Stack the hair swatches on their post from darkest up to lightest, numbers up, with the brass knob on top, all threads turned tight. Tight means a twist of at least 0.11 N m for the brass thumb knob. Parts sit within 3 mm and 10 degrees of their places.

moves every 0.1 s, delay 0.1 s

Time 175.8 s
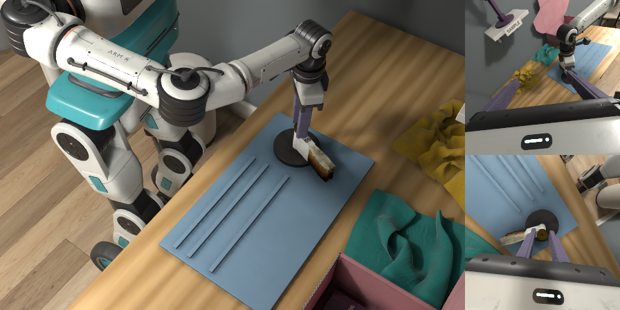C552 R537740459500600501483499599035e477665413 L552666509532560426405521476128e516687600

hold
R500500500499501500465
hold
R500500500500500500500
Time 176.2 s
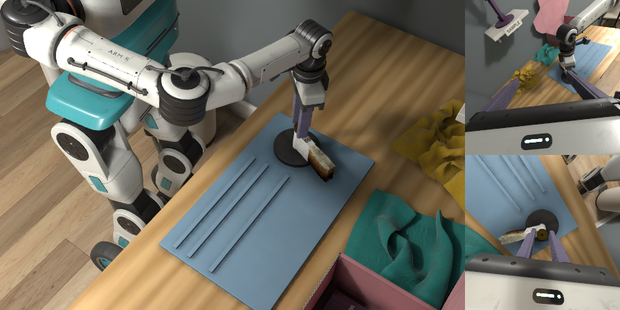C552 R537740459500600500483500599035e478665414 L552666509532560426405521476128e516687600

hold
hold
R500500501
R500500501500503500500
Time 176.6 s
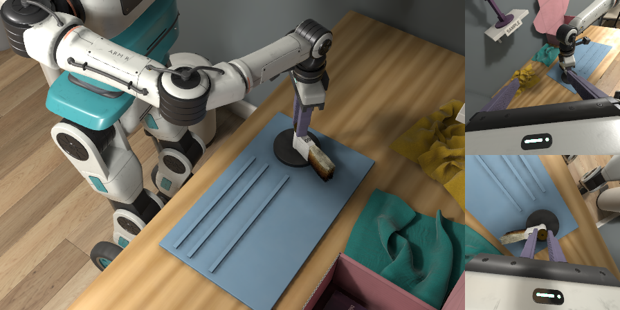C552 R537740458500600500483500599026e478665414 L552666509532560426405521476128e516687600

R500500501500516500500
R500500501500532500500
R500501501500546500500
R500501500500554500500
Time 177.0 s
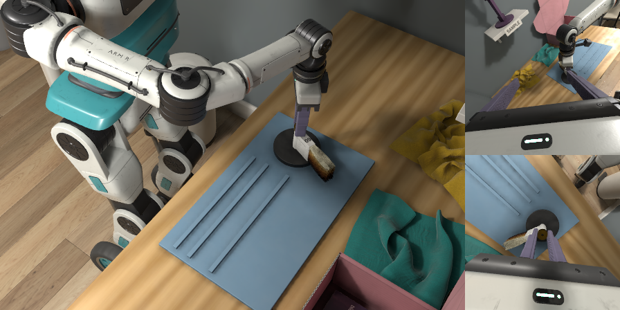C552 R537740458500600500516500599026e478665414 L552666509532560426405521476128e516687600

R500501500500558500500
R500501500500559500500
R500501500500559500500
R500501500500559500500
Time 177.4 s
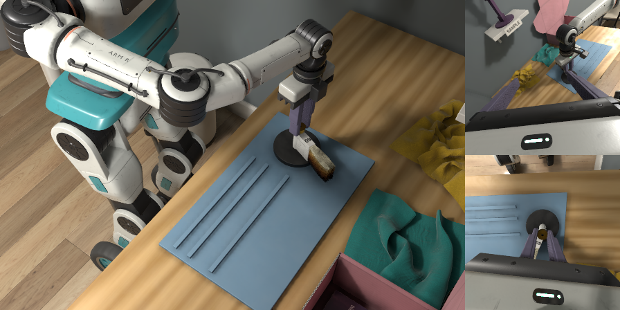C552 R537740459500600500586500551026e477667414 L552666509532560426405521476128e516687600

R500501500500559500500
R500501500500559500500
R500501500500559500500e499508501
R500501500500559500500
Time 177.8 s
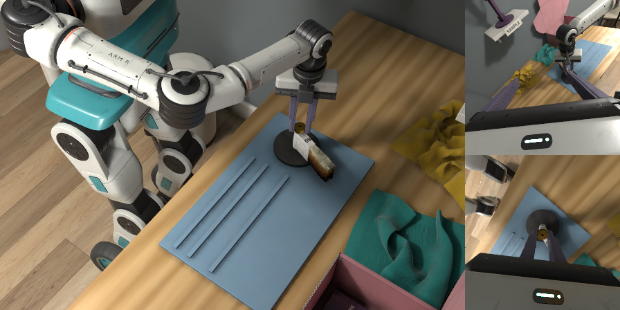C552 R537740459500600500594500466026e477669414 L552666509532560426405521476128e516687600

R500501500500559500500
R500501500500559500500
R500501500500559500500
R500501500500559500500
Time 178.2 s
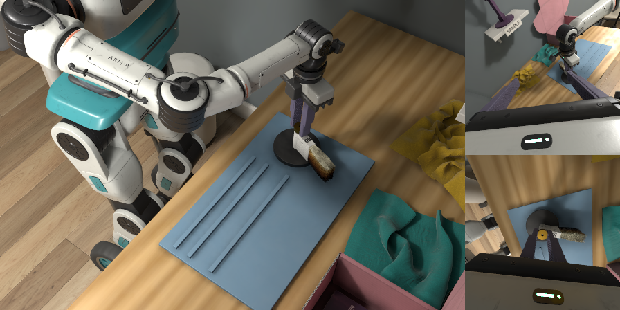C552 R537740458500600500533500406026e477671414 L552666509532560426405521476128e516687600

R499501500500559500500
R499501501500559500500
R500501501500559500500
R500501501500559500500
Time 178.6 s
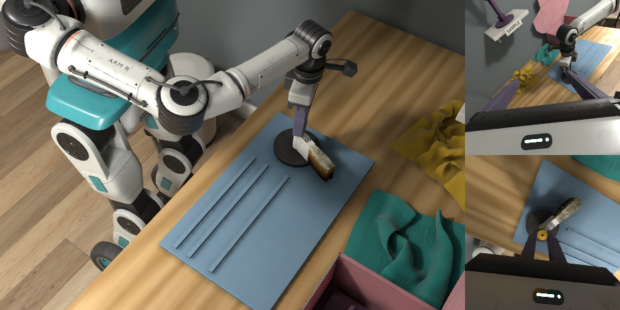C552 R537740458500600500448500415026e476673414 L552666509532560426405521476128e516687600

R500501501500559500500
R500501501500558500500
R500501501500558500500e498511504
R500501501500558500500
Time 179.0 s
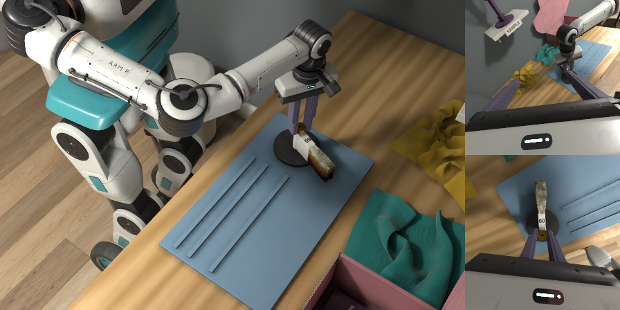C552 R537740458500600500401500486026e476676416 L552666509532560426405521476128e516687600

R500501501500552500500
R500501501501542500500
R500501501501525500500
hold
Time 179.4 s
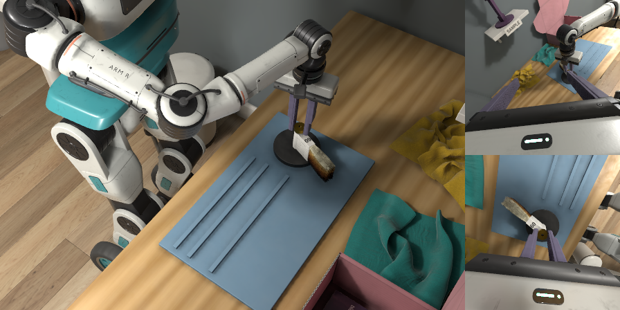C552 R537740458500600500415500553026e475679417 L552666509532560426405521476128e516687600

hold
hold
R500501501500500500510
hold
hold
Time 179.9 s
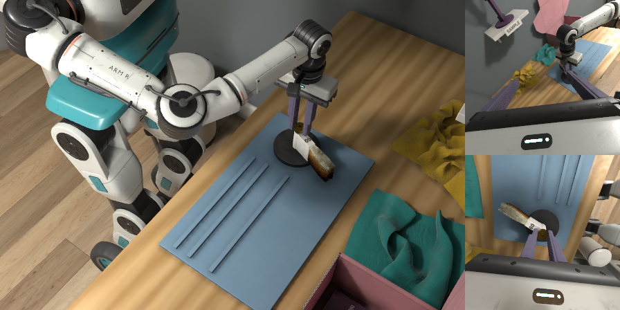C552 R537740458500600500417500556027e475679417 L552666509532560426405521476128e516687600

hold
R500500500500491500500
R500500500500476500500
R501499499500461500500
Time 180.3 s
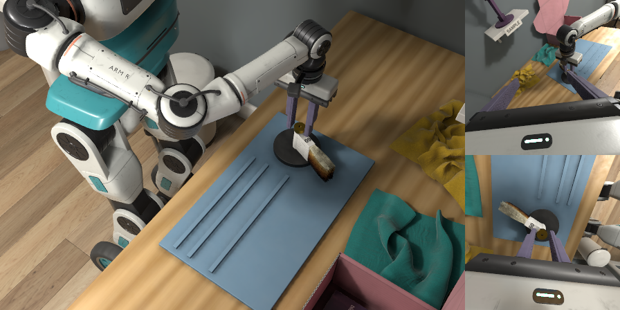C552 R537740459500600500412500547036e475678417 L552666509532560426405521476128e516687600

R500499499500449500500
R500499499500443500500
R500500500500441500500
R500500500500441500500
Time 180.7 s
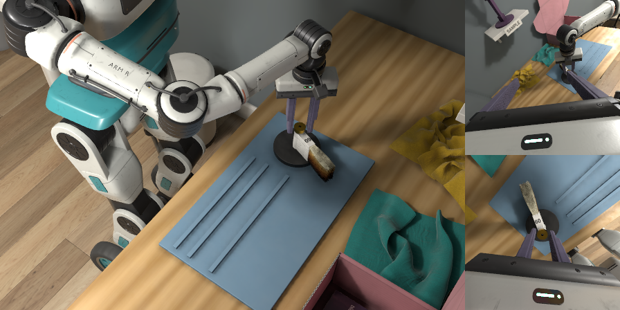C552 R537740459500600500404500473036e476675415 L552666509532560426405521476128e516687600

R500500500500441500500
R500500501500441500500
R500500500500441500500
R500499500500441500500
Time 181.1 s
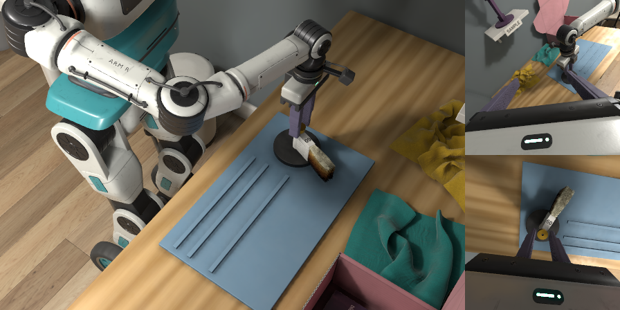C552 R537740459500600500471500404036e476672414 L552666509532560426405521476128e516687600

R501500500500441500500
R500500500500441500500
R500500500500441500500
R500500500500441500500
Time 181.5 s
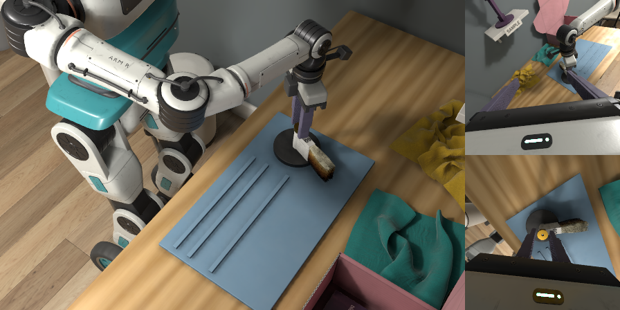C552 R537740459500600500546500411036e477669414 L552666509532560426405521476128e516687600

R500500500500441501500
R500500500500441501500
R500500500500441500500
R500500500500441500500
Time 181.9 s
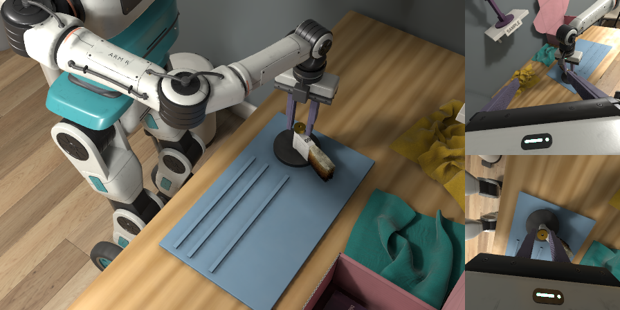C552 R537740459500600500598500480036e477667414 L552666509532560426405521476128e516687600

R500500500500442500500e500500500
R500500500500442500500
R500500500500441500500
R500499500500441500500
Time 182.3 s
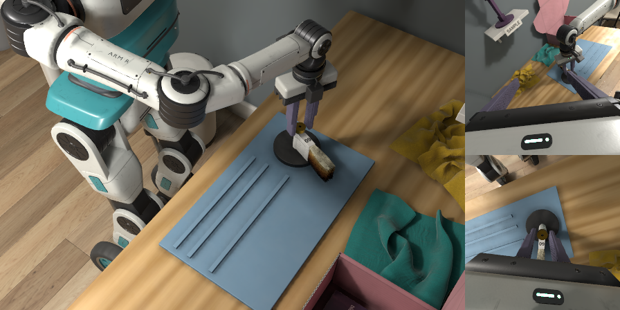C552 R537740459500600500571500571036e477666414 L552666509532560426405521476128e516687600

R500500500500441501500
R500500500500445500500
R500500501500452500500
R500500500500466500500
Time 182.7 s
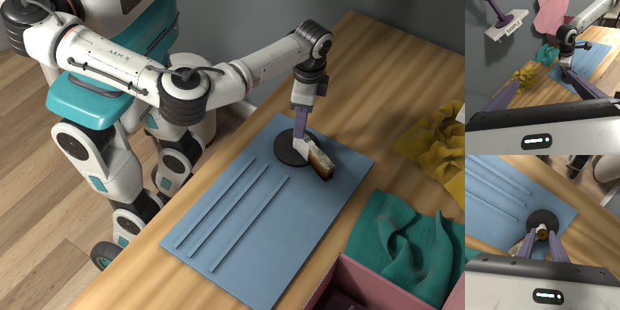C552 R537740459500600500497500600036e477665414 L552666509532560426405521476128e516687600

R500500500500484500500
hold
hold
hold
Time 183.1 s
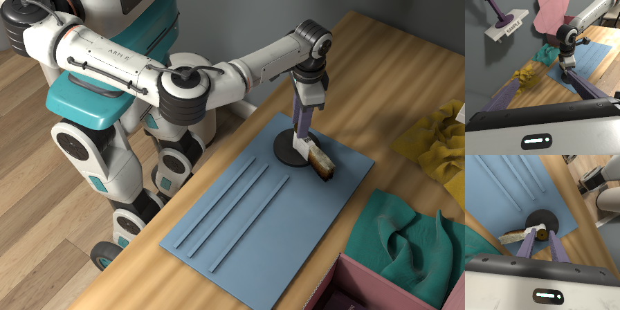C552 R537740459500600500483500599036e478665414 L552666509532560426405521476128e516687600

R500500500500500500465
hold
hold
hold
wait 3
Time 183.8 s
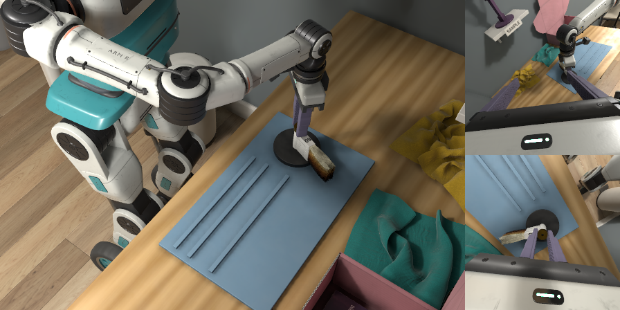C552 R537740458500600500483500599026e478665414 L552666509532560426405521476128e516687600

hold
R500500500500509500500
R500501500500524500500
R500501500500539500500
R500501501500551500500
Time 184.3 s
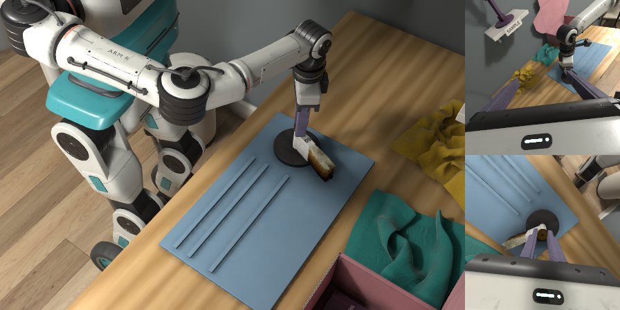C552 R537740458500600500526500597026e477665414 L552666509532560426405521476128e516687600

R500501501500557500500
R500501500500558500500
R500501500500559500500
R500501500500559500500
